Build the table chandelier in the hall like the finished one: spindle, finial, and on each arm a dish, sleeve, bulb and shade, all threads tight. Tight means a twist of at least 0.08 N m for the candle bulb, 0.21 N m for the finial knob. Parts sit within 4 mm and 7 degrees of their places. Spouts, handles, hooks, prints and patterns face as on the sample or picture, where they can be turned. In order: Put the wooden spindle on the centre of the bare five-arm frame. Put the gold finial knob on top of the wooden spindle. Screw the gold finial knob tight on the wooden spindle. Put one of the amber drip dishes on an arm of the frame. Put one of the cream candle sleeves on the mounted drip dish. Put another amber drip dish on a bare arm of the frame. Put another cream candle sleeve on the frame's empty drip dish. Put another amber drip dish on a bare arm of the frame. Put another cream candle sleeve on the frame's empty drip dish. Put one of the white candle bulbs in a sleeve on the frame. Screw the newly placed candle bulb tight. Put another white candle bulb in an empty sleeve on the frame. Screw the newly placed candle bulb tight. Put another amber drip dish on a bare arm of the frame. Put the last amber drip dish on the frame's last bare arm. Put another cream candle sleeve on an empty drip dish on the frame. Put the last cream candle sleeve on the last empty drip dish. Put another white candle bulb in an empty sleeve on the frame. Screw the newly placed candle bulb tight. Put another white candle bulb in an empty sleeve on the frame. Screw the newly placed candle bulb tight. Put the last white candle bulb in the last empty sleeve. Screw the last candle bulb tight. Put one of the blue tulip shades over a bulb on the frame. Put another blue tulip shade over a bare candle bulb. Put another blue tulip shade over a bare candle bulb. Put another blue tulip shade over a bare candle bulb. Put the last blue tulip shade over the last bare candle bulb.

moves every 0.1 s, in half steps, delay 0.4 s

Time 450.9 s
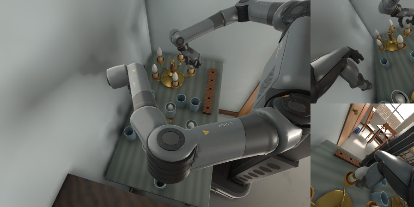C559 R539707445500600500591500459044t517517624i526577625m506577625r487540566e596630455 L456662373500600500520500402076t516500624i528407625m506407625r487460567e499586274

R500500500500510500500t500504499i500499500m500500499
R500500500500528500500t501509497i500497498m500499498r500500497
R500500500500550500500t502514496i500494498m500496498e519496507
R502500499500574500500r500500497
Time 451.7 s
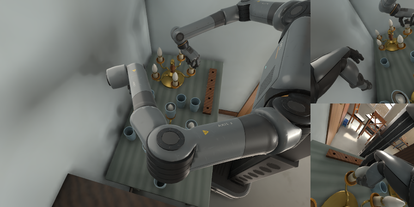C559 R538708445500600500568500427027t516526623i526570624m506567623r487540563e601630456 L456662373500600500520500402076t516500624i528407625m506407625r487460567e499586274

R501498498500602500500
R501498498500602500500r500501498e583470507
R503498497501600502500
R503500497501590504500
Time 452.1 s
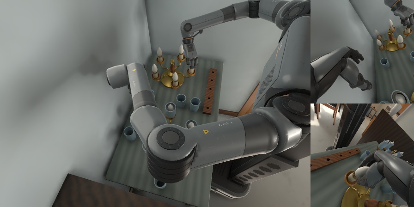C559 R538708445500600500500500400026t516525623i526569625m506567623r487540560e616628459 L456662373500600500520500402076t516500624i528407625m506407625r487460567e499586274

R503500497501580502500t503513497r500501499
R503500497501576502500
R501500496501572502500e550508485
R500500492499568502500e562564463
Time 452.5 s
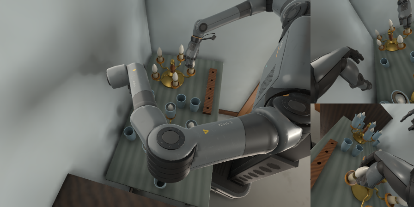C559 R539708446501600501427501432026t516525623i526569625m506567623r487541558e632621460 L456662373500600500520500402076t516500624i528407625m506407625r487460567e499586274

R499500490499574502500e570618432
R500500494501586502500e561642407
R501500496502596501500t505515497i500495499r500501499
R501500496504600501500
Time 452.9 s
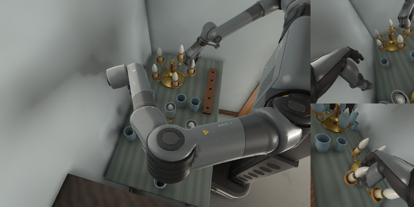C559 R539708446501600500404501473026t515525623i525569625m506566623r487542557e643624457 L456662373500600500520500402076t516500624i528407625m506407625r487460567e499586274

R499500496502602501500
R499500496502602501500t504513497i499492498
R497500497502602499500e435576419
R497500497502600499500
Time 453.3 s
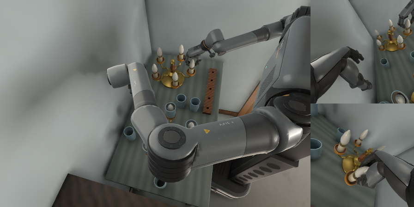C559 R540708446500600500413500549026t516526623i526570625m506567623r486543556e651652436 L456661373500600500520500402076t516500624i528407625m506407625r487460567e499586274

R497498497502594499500
R497498497502580499500
R497498497502558499500e439518470
R498498499502528499500
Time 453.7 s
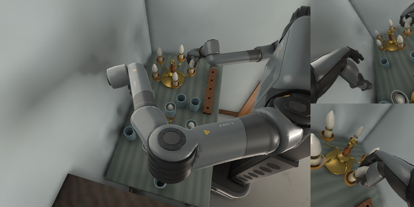C559 R540708446500600499463501593026t517526623i526570625m506567623r486543556e639669418 L456661373500600500520500402076t516500624i528407625m506407625r487460567e499586274

hold
hold
hold
R496498499500498500500t501508499i500495499m500498500
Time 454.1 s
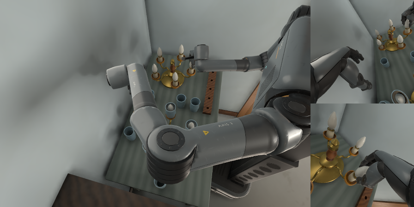C559 R540708445500600500506500600026t517526623i526570625m506567623r486543556e627673411 L456662373500600500520500402076t516500624i528407625m506407625r487460567e499586274

R496498499500494500500t500501500i500499500m500499500
R496498499500490500500t500499500i500501500m500501500
R496498499500484500500t501499500i500502500m500502500
R498500499500466500500t501498500i500502500m500502500
R500500500500446500500t501498500i500502500m500502500
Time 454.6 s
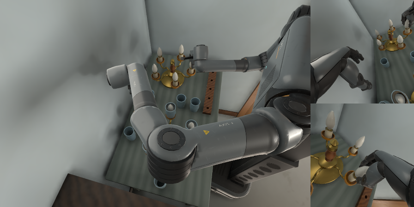C559 R540708445500600500505500600027t517525623i526570625m506567624r486543556e628673411 L456661373500600500520500402076t516500624i528407625m506407625r487460567e499586274

R500500500500424500500t500494500i500505500m500506500r500499503e571466550
R502500499500408500500i500504500m500507500r500498506
R502500499498400501500m500505500r500497506
R500498500498400501500r500499506e561422580
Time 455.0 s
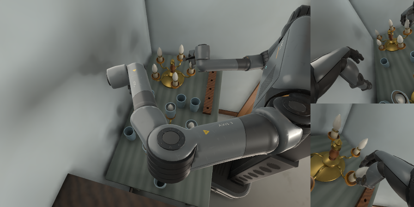C559 R539708445500600500478500598033t517523624i526573625m506570624r486543556e634671415 L456662373500600500520500402076t516500624i528407625m506407625r487460567e499586274

R500498500500400500500r500499505
R500500500498400501500
R500500500498404499500r500500502
R501498502498408499500
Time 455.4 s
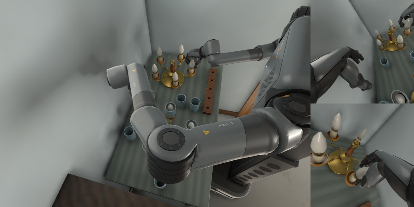C559 R539708445500600500419500558043t517518624i526577625m506577624r487540563e649658430 L456661373500600500520500402076t516500624i528407625m506407625r487460567e499586274

R501498504498414501500
R500498506498420501500e448428551
R499498504499420498500
R500496500499414498500
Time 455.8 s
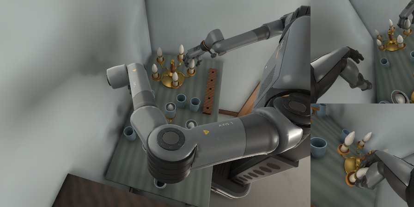C559 R539708444501600501400501497043t517517624i526577625m506577624r487540566e648634451 L456662373500600500520500402076t516500624i528407625m506407625r487460567e499586274

R499496498498408499500
R498498499498404499500
R498498499498400499500
R498498499498398499500
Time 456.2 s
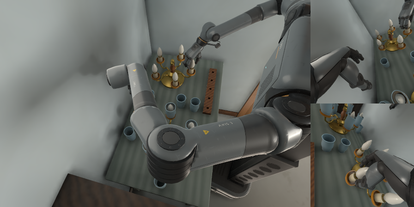C559 R539708445500600501426501433043t517517624i526577625m506577624r487540567e637626458 L456662373500600500520500402076t516500624i528407625m506407625r487460567e499586274

R498498499499398498500
R499500498501398496500
R500498500501398496500
R500498500501400498500e428498488
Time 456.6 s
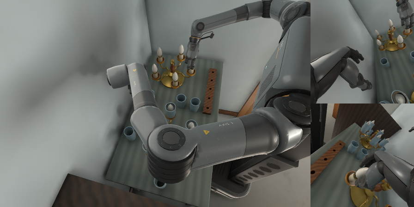C559 R539708445499600500491500400043t517517624i526577625m506577624r487540567e621632458 L456661373500600500520500402076t516500624i528407625m506407625r487460567e499586274

R498498501501402498500
R498498501501416498500e453482495
R500498500501438498500e467476501
R501498502501466498500
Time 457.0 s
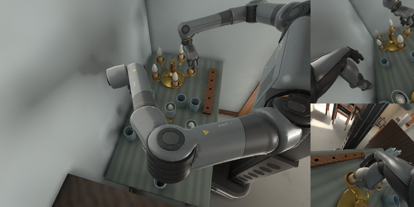C559 R539708445499600500555500416043t517517624i526577625m506577624r487540567e604633455 L456662373500600500520500402076t516500624i528407625m506407625r487460567e499586274

hold
hold
R500500500500504500500t500503500i500496500m500497500
R499500498501508502500t500509500i499491500m500492500
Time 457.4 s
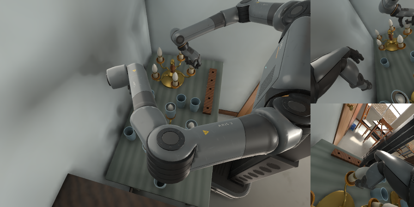C559 R539708445500600500591500457043t517517624i526577625m506577624r487540567e597630455 L456662373500600500520500402076t516500624i528407625m506407625r487460567e499586274

R499500498501508502500t500512500i499488500m500489501
R502500499500512500500t500504500i500498500m500495501
R502500499500530500500t500503499i500498499m500501499r500500499
R502500499500552500500t501508497i500496498m500500498r500500497
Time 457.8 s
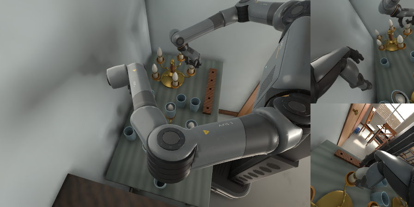C559 R539708445500600500590500457036t517521624i526573625m506573624r487540567e597630455 L456662373500600500520500402076t516500624i528407625m506407625r487460567e499586274

R502500501500576500500t501508498
R502500499500592500500m500498500r500500497
R502498499499598502500t502508499i500495500r500500497e565492516
R503498497499602502500t502509499m500498500r500500497
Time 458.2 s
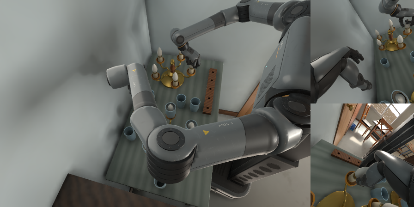C559 R539708445500600500578500437029t516524623i526569625m506569624r487540565e600631456 L456662373500600500520500402076t516500624i528407625m506407625r487460567e499586274

R503498497501602502500t502511498i499494499m500497499r500500497
R503500497501600502500t502512498r500500497
R503500497499600502500t503513497i499493498m500497499e583470505
R503500497499600502500r500501498
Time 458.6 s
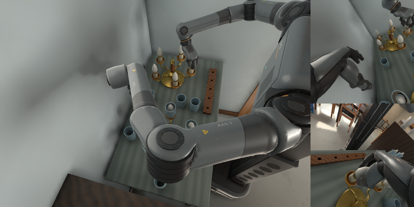C559 R539708445500600501526501403028t516524623i526569625m506568624r487540562e613630459 L456662373500600500520500402076t516500624i528407625m506407625r487460567e499586274

R503500497501592502500
R503500497501582502500r500501499
R501500498501576502500e546484493
R500500494499572502500m500496499r500501499e552526479
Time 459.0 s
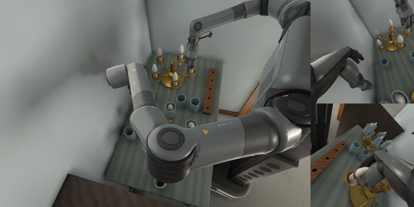C559 R539708445500600501451501413027t516525623i525569625m506568624r487540559e630624460 L456661373500600500520500402076t516500624i528407625m506407625r487460567e499586274

R500500492499570502500e561568459
R500500492501578502500e561610432
R500500494502592501500e550632408
R501498496502602501500t507512498i499494499
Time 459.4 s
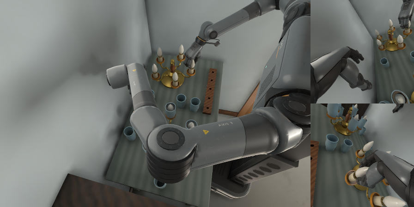C559 R539708445501600500407501463027t516525623i525569625m506568624r487542557e641622458 L456662373500600500520500402076t516500624i528407625m506407625r487460567e499586274

R500498500502602501500
R499498502502602501500
R502500506504602499500t502510498i500496499m500492497
R504498505502602499500 L504500505
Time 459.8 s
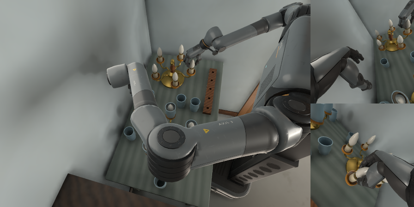C559 R539708445500600499404501528027t516526623i525568624m506570625r486542557e651647441 L456661373500600500520500402076t516500624i528407625m506407625r487460567e499586274

R506498505502602499500e420556434
R502498501502590499500
R499498498502574499500t503512497i499493498m500496498
R498498499502548499500
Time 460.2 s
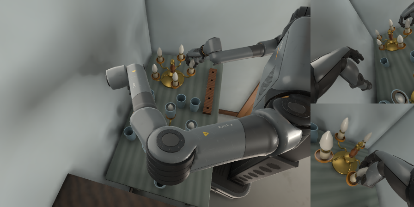C559 R539708445500600499443501582027t518526623i525568625m506569624r486542557e642667421 L456662373500600500520500402076t516500624i528407625m506407625r487460567e499586274

R495498497502520499500 L499500498
Rt506511497i499492498
hold
Rt507510498m500497500
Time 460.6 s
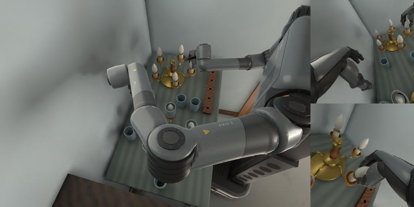C559 R540708446500600500504500600026t515526623i526569625m506566623r486542557e628673411 L456662373500600500520500402076t516500624i528407625m506407625r487460567e499586274

Rt503505499i500496499m500499500
R496494501t499500500i500501500m500501500 L498500499
R498488501t500499500i500501500
R498482499t500499500i500502500m500502500
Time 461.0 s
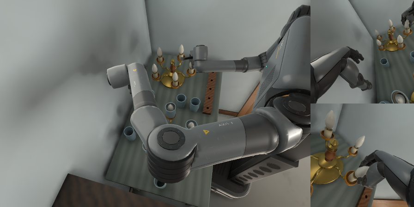C559 R540708446500600500506500600026t514526623i526569625m506567623r486542557e627674410 L456662374500600500520500402076t516500624i528407625m506407625r487460567e499586274

R498468499t500499500i500502500m500502500
R498448501t500497500i500503500m500503500e489496514
R490436495500492500500t501490500i501508500m500509500r500499504
R477434486500480500500t502486500i501513500m500515501r500498506
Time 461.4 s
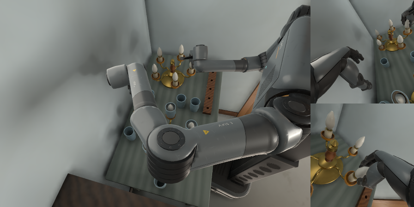C559 R539707446500600500506500600030t514524623i526571625m506568623r486542557e626673411 L456662373500600500520500402076t516500624i528407625m506407625r487460567e499586274

R455448475499462498500t502483500i502516500m500518501r500498507
R434470465499446498500t502485500i501513500m500515501r500499505
R421484458500436500500m500508500r500500504
R419490457500434500500e473486535
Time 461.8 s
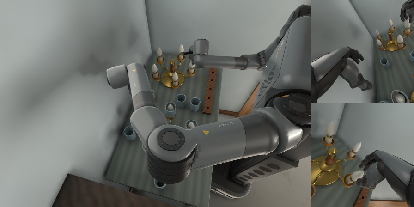C559 R537695445500600500501500600042t514518623i526577625m506576624r487542559e623673414 L456662373500600500520500402076t516500624i528407625m506407625r487460567e499586274

R419492457498434501500e468482534
R417494458498434501500e465482531
R418496455498434501500e462480528
R418500455498434501500
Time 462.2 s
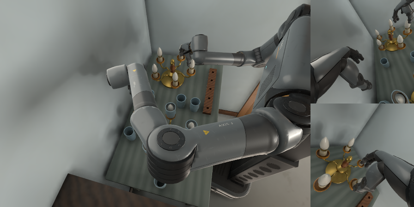C559 R523689436500600501461500592075t517501623i528593625m506592625r487540566e617670420 L456662373500600500520500402076t516500624i528407625m506407625r487460567e499586274

R416512456499434502500
R417530458499434502500
R419556459498434501500
R422580460498436501500
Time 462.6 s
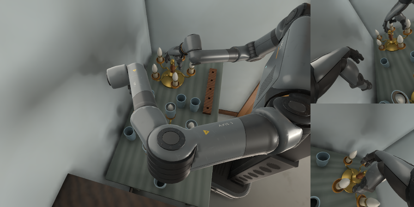C559 R503687425501600500417501556076t517500623i528593625m506593624r487540566e608666426 L456661373500600500520500402076t516500624i528407625m506407625r487460567e499586274

R424592460499438502500
R426594461499440502500
R439586468498450501500
R454570478499466502500
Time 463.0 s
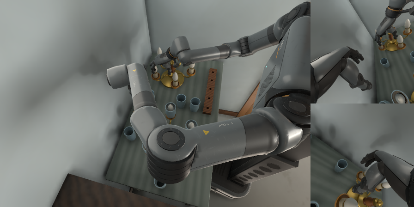C559 R485699416501600500401501510076t517500623i528593625m506593624r487540566e597661429 L456662373500600500520500402076t516500624i528407625m506407625r487460567e499586274

R473550487499480502500
R490534495499490502500
R498520499501496502500
R500512500500498500500
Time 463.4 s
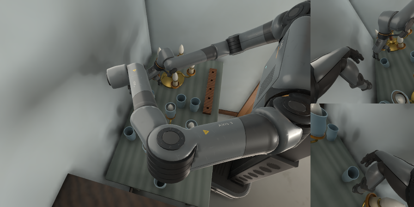C559 R472715409501600500403501475076t517500623i528593625m506593624r487540566e582655425 L456662373500600500520500402076t516500624i528407625m506407625r487460567e499586274

R499506498
hold
hold
hold
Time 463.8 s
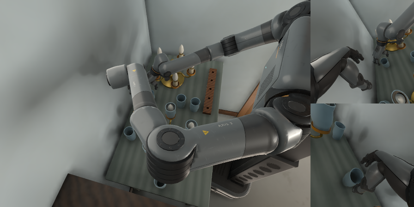C559 R470722408500600500405500468076t517500623i528593625m506593624r487540566e579654423 L456661373500600500520500402076t516500624i528407625m506407625r487460567e499586274

R502502501
R502518501
R504536499
R501536498
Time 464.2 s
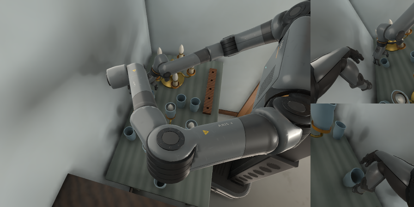C559 R470722407500600500405500468076t517500623i528593625m506593624r487540566e579654423 L456662373500600500520500402076t516500624i528407625m506407625r487460567e499586274

R500530500
R500520500
R500512500
hold
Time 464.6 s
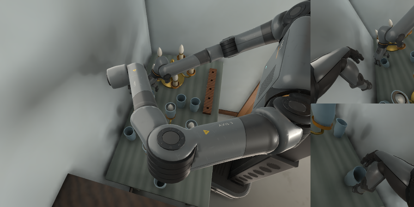C559 R470728407500600500405500468076t517500623i528593625m506593624r487540566e578655420 L456662373500600500520500402076t516500624i528407625m506407625r487460567e499586274

hold
hold
hold
Rt500505500i500498500m500497500
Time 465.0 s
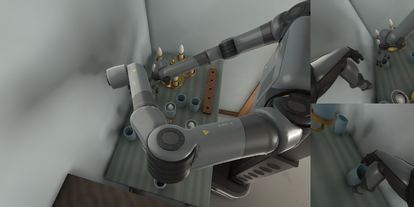C559 R470731407500600500405500468076t517500623i528593625m506593624r487540566e577655419 L456662373500600500520500402076t516500624i528407625m506407625r487460567e499586274

Rt500511500i499492500m500491500
Rt500514500i499489500m500488500
Rt500513500i499489500m500488500
Rt500511500i499489500m500488500
Rt500499500i500500499m500499500
Rt500504500i500500499m500499500r500500499
Rt501512499i500498500m500497499r500500497
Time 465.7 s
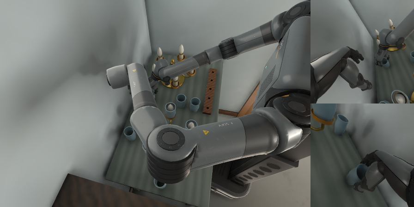C559 R470731408500600500405500468055t517512623i527584625m506582624r487540566e577655419 L456662373500600500520500402076t516500624i528407625m506407625r487460567e499586274

R502496499t501515498i500494500m500494498
R502476501r500500497
R502448506500498500500t501515498i499491499m500490498r500500497
R504416515500494500500r500500497
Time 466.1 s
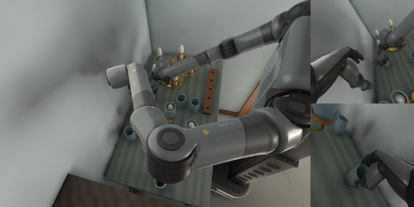C559 R470731408500600500405500468047t517516624i527579624m506579625r487540565e577655419 L456662373500600500520500402076t516500624i528407625m506407625r487460567e499586274

R508392527500490500500m500490498r500500497
R512380534498488501500t501515497r500500497
R513378538498486501500e511462559
R512380540499486498500r500501498
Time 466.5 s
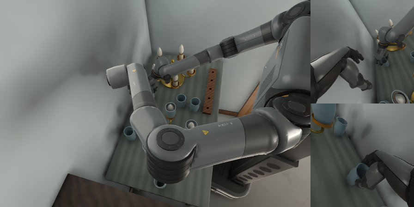C559 R470724409500600500406500467045t517517624i526578625m506578624r487540562e580654424 L456662373500600500520500402076t516500624i528407625m506407625r487460567e499586274

R512380540499486498500
R512382542499484498500
R514390548499482498500r500501499
R518414563500476500500
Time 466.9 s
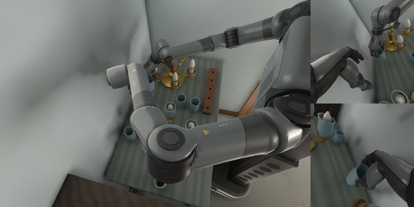C559 R473695418499600500410500457045t517517623i526578625m506578624r487541558e583647437 L456662373500600500520500402076t516500624i528407625m506407625r487460567e499586274

R524446576498472501500
R521482567498476499500
R514508548499484498500
R507520525500492500500
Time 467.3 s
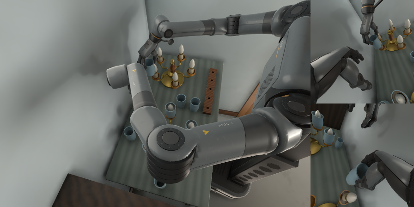C559 R476674427500600501415500447045t517517623i526578625m506578624r487542557e583637445 L456662373500600500520500402076t516500624i528407625m506407625r487460567e499586274

R502518508500496500500
R500514500
R500506500
hold
